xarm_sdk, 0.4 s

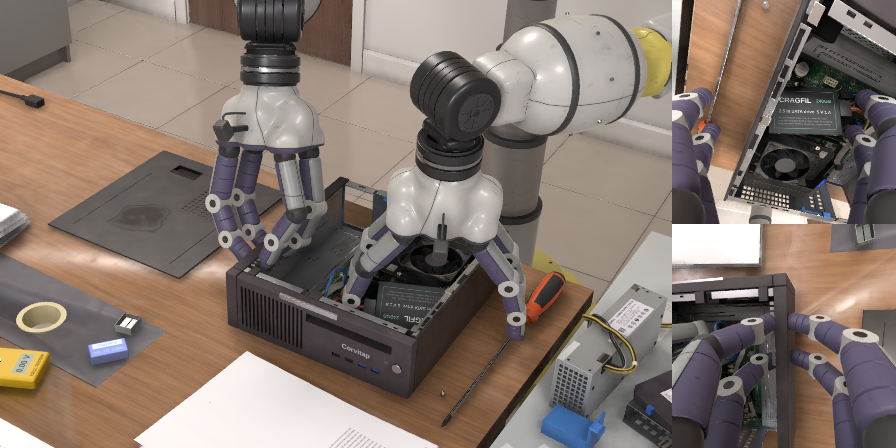R 1001 117 81, 30 22 -93, 11 -98 -19, 10, tips 29 -19 234, 29 16 232, -29 20 232, -29 -7 232. L 918 352 46, -6 -4 -100, 49 -87 1, 202, tips 30 115 235, 29 -115 234, -29 -116 235, -29 113 235. Camera 1924 924 930, -67 -50 -55, -61 79 2
right.set_servo_cartesian([1000.6, 116.6, 80.7, -168.2, -18.4, 2.5])
right.set_gripper_position(42)
right.move_thumb(28.9, -19.5, 234.4)
right.move_index(29.5, 16.0, 232.2)
right.move_middle(-29.5, 19.9, 232.5)
right.move_ring(-29.5, -6.9, 232.0)
left.set_servo_cartesian([918.3, 352.1, 46.1, 179.6, 4.3, 29.4])
left.set_gripper_position(850)
left.move_thumb(29.9, 114.9, 234.7)
left.move_index(29.5, -115.2, 234.5)
left.move_middle(-29.5, -115.6, 234.9)
left.move_ring(-29.5, 113.3, 235.3)

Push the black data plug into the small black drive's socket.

right.set_servo_cartesian([1000.3, 118.9, 83.8, -167.1, -18.5, 1.9])
right.set_gripper_position(0)
right.move_thumb(29.5, 10.4, 220.4)
right.move_index(29.5, -22.1, 210.3)
right.move_middle(-29.5, -18.0, 212.6)
right.move_ring(-29.5, 25.0, 214.0)
left.set_servo_cartesian([918.1, 349.8, 42.5, 180.0, 4.3, 28.9])
left.set_gripper_position(848)
left.move_thumb(29.9, 115.1, 234.7)
left.move_index(29.5, -115.1, 234.5)
left.move_middle(-29.5, -115.7, 235.2)
left.move_ring(-29.5, 123.4, 231.7)
